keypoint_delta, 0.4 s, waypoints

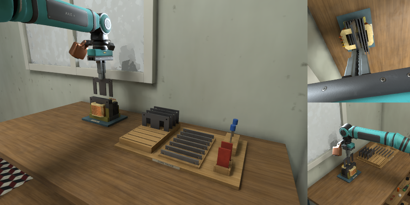R -236 113 838, 0 100 0, -50 0 -87, 3. Camera 324, 0 27 96, 100 -1 0

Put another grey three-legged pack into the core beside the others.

R500530499498501498502501505
